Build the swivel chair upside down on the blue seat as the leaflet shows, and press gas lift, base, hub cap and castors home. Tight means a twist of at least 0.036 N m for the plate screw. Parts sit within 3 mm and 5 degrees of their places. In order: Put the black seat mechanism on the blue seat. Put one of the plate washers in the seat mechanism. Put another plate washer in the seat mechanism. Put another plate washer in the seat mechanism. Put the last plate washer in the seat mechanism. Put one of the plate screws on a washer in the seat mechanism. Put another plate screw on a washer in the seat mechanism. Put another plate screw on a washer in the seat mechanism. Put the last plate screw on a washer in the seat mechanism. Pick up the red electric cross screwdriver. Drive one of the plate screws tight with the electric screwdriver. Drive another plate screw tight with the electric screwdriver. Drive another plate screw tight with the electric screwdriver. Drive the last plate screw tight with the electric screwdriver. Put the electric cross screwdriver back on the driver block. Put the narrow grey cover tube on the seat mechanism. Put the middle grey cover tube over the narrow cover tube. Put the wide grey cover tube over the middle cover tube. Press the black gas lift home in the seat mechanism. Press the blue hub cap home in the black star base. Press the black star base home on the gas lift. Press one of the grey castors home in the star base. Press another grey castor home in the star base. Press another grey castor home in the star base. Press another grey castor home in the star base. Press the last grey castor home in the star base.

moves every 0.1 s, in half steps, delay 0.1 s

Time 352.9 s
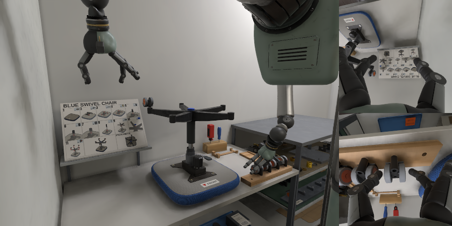C509 R627621496483593534411500455060t500460645i523603629m500538646r477602629e661489510 L446495401492593536403502475086t500552645i523397629m500449647r477397629e479428306

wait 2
Rt500503500m500497500
Rt500507500m500493500
Rt500510500m500490500
Rt500501500m500499500
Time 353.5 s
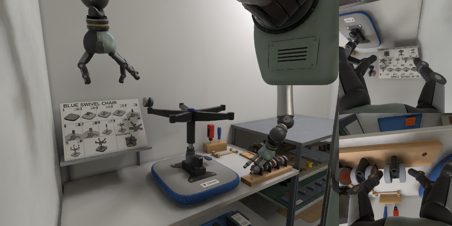C509 R627621496483593534411500455055t500462645i523603629m500536646r477602629e661489510 L446494401492593536403502475086t500552645i523397629m500449647r477397629e479428306

Rt500509499i500498501m500488498r500498502
Rt500519495i500496503m500471491r500494505
Rt500530489i500494505m500457481
Rt500531489i500494505m500458480r500494505
